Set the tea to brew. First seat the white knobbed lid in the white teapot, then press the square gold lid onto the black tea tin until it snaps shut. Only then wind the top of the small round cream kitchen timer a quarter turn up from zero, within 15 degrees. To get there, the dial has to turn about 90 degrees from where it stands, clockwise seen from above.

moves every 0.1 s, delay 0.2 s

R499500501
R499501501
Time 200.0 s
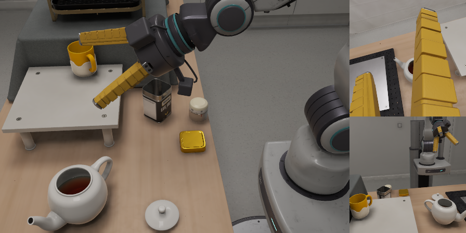C543 R467586366415552501498495600101e578524365

Re498497500
Re496493500
Re494489500
Re492486500
Re490484500
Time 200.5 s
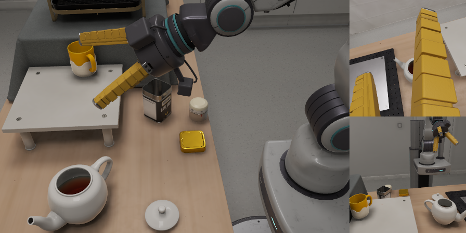C543 R467586366415552501498495600101e577523365

Re488482500
Re486481500
Re484480500
Re483481500
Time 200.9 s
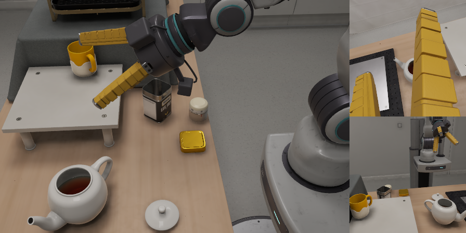C543 R467586366415552501498495600101e573516365

Re483481500
Re482482500
Re482483500
Re483485500
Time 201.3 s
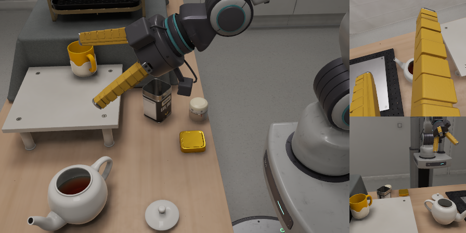C543 R467586366415552501498495600101e566508365

Re486488500
R500500500e488490500
Re491492500
R500499501
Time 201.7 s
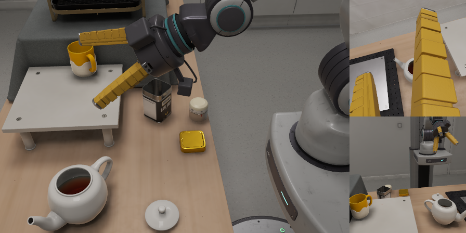C543 R467586366415552501498495600101e559502365

hold
hold
hold
hold
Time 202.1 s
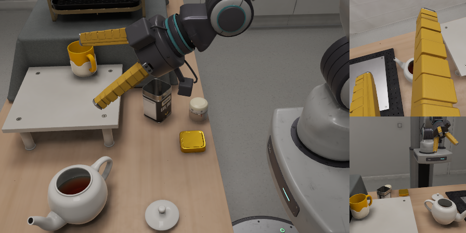C543 R467586366415552501498495600101e557500365

R499506500497502499460
R498514500494504499460
R497523499490506498460
R497529498487508497500
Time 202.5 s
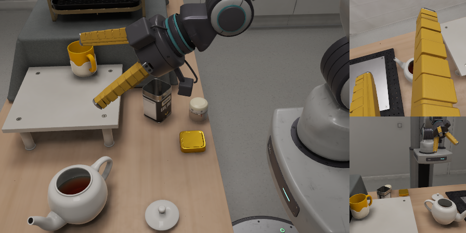C543 R467587366415553501499496600101e556500365

R498532498485509497500
R498534498485510497460
R498535498485510496460
R499535498485510496460
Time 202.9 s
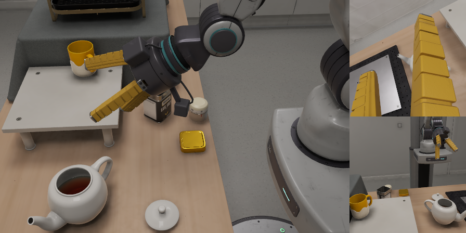C543 R466598365417556501510514598089e545504365

R500534498485511497464
R502535498485511497500
R504535498485511496500
R505535498485511496500
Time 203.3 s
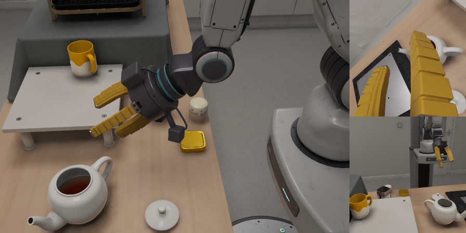C543 R466613364420560500526535590056e530512364

R506534498485511496500
R508535498485511496500
R510535498486512496500
R512535498486512496500
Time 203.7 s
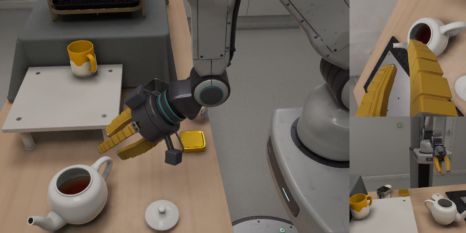C543 R468628363423564499542551575038e517522364

R514534498486512496500
R515535498486512496500
R517535498486512497500
R519535498487512497500
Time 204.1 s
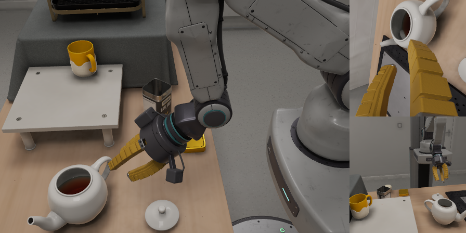C543 R473643362427568498557562554038e507536363

R522535498487512496500
R523535498487513496500
R523533499488512496500
R521529499489511496500
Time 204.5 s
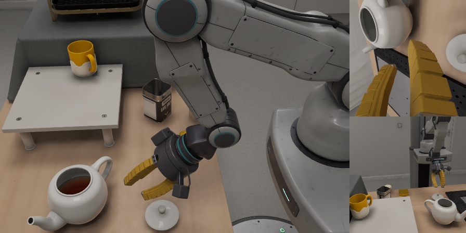C543 R481658361430572498568567530038e498553362

R517522499492509497500
R511515500494506498500
R506508500
hold
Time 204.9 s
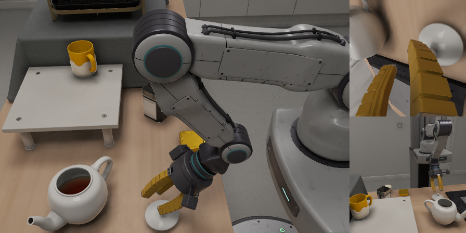C543 R489670360434575497574566507038e494569361

R500500501500500500500
hold
hold
hold
hold
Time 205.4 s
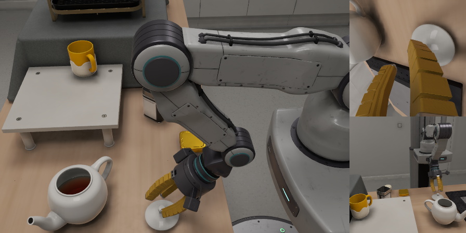C543 R491672360434575497575566503038e494571361

R500500501
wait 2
R498506500
R496511500
R496514500
R498514500
R500513500
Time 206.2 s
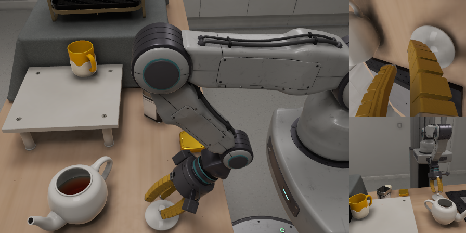C543 R490675360434575497575566504038e494573361

R500511501
R500506501
hold
hold
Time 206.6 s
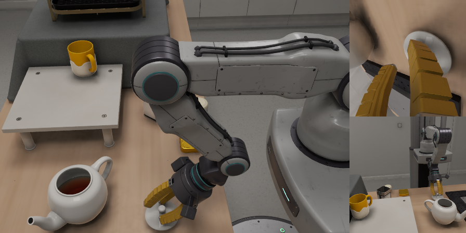C543 R489680360434575497575566504038e493579360

R500500501500500500462
hold
hold
hold
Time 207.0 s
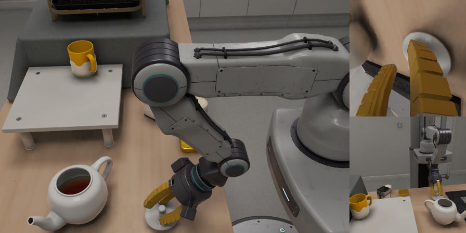C543 R489680360434575497575566503038e493579360

hold
hold
hold
R500500500
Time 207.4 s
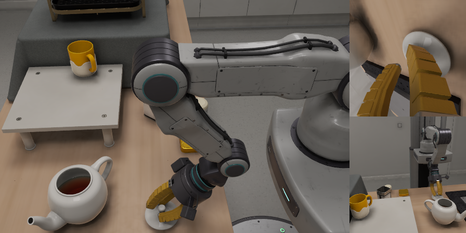C543 R489680360434575497575566503023e493579361

hold
hold
hold
hold
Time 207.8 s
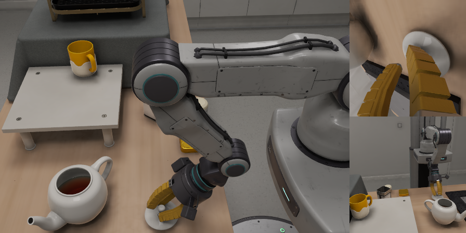C543 R489680360434575497575566503021e493579360

hold
hold
hold
hold
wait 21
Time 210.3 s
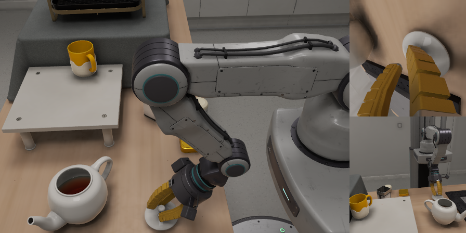C543 R489680360434575497575566503021e493579360

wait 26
R499494501
R498487501
R496481502
R493479502
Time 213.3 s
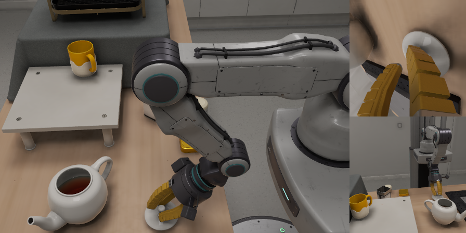C543 R489679360434575497575566503020e493578360

R492482502
R493487502
R496494501
R498498501
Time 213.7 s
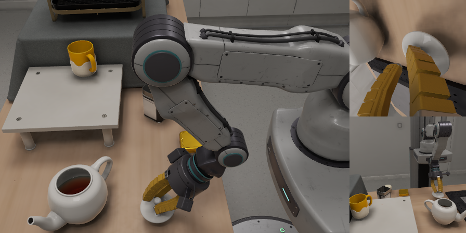C543 R487672361434575497575566504020e494568361

R499500501500500500500
hold
hold
hold
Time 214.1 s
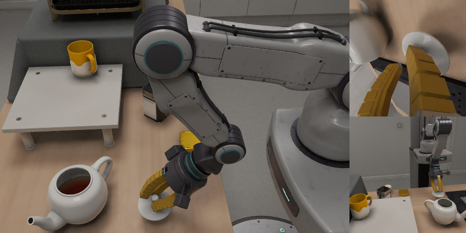C543 R486670361434575497575566504020e495566361

hold
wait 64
R496491501
R490482501500501500500
R484472502
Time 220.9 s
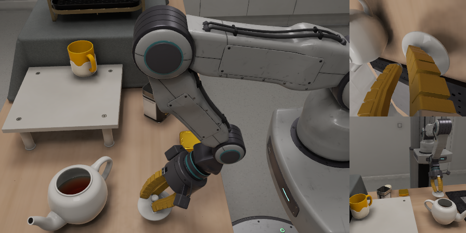C543 R486670361434575498575566504020e495566361

R479465503500501500500
R473462504500501500500
R468462505500502500500
R463468506
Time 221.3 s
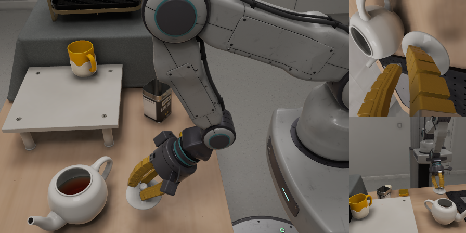C543 R478657362434575498575566503020e499551362

R458476506500502500500
R453487507
R451495507500502500500
R453499507
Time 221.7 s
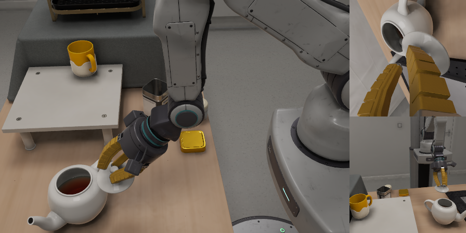C543 R462645364434575500575566501020e508534364

R458500506500501500500
R468499505
R479500504
R490499502
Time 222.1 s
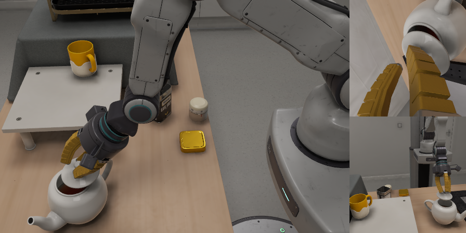C543 R442645366434575501575566499020e506536365

hold
hold
hold
hold
hold
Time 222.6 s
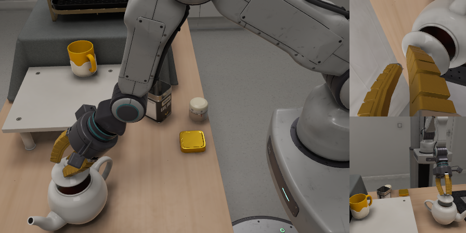C543 R439645367434575501575566499020e505538366

hold
hold
hold
hold
R500500501
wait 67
R501506499
R501512498
R500514499
R500513500
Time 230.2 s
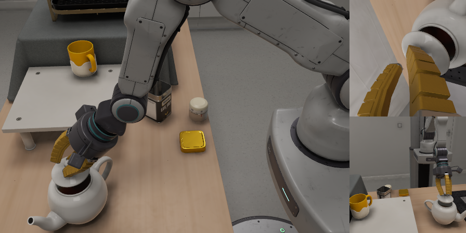C543 R439646367434575501575566499020e505539366

R501511500
R501509500
hold
R500502501
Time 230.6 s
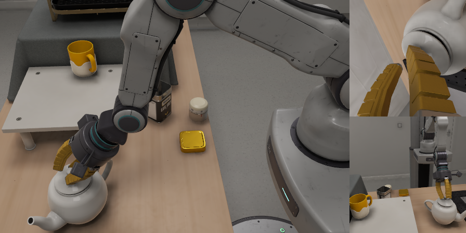C543 R439652366434575501575566499020e502544365

hold
hold
R501500501
hold
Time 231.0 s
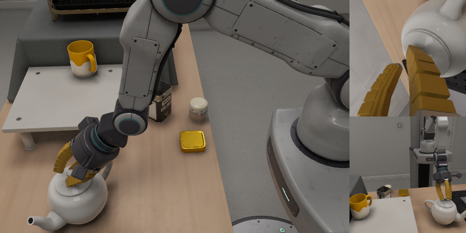C543 R439653366434575501575566499020e502545365

hold
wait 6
R500500501500500500518
hold
hold
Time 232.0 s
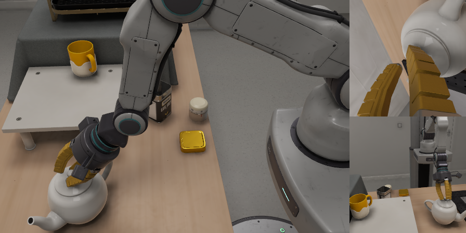C543 R439653366434575501575566499020e502545365

hold
hold
hold
hold
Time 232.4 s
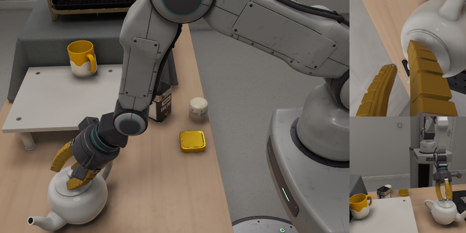C543 R439653366434575501575566499037e502545365

hold
R500490501
R502480502500500500540
R511476509502499500540
R522480517504499500540
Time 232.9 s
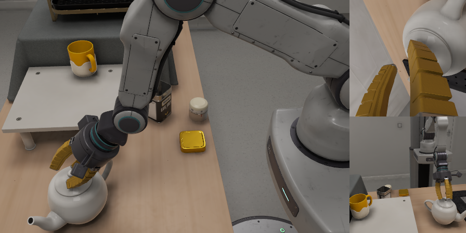C543 R439650366434575501575566499037e502544365

R532493525506499500540
R537507530507498499540
R540517532508498498540
R540519533508499496537
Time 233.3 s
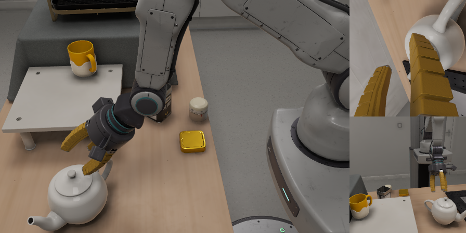C543 R449645374434575505575566505060e507535369

R540520533507500493500
R539520533506500490500
R540521532505500487500
R541520532503500485500
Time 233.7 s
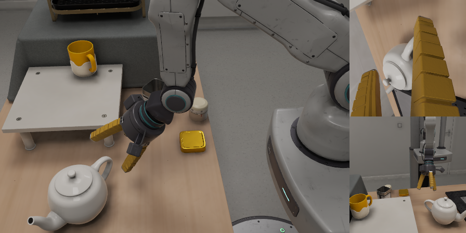C543 R466652387440579512580559513093e507538378

R541520533501501483500
R541520533500501482500
R541520533498501482500
R541519532497502483500
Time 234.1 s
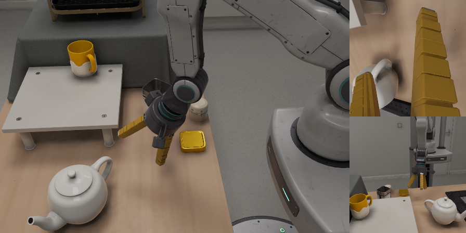C543 R483661400459590515591539515101e508540389

R542519532495502483500
R541519532494502484500
R539518530493503486500
R535516527492503488500
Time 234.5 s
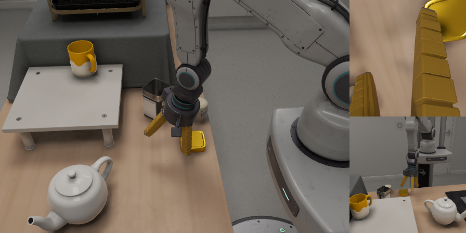C543 R500670412483598511598516511101e513543402

R528512520493502491500
R518508514495502494500
R509504506
R502501502
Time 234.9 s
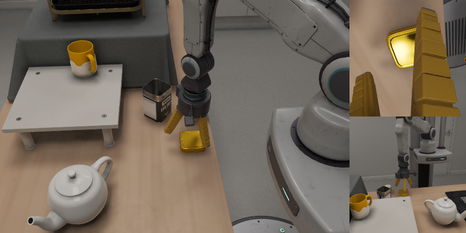C543 R514676422499600501600501507101e519548416

hold
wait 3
R499500499
hold
R500500499
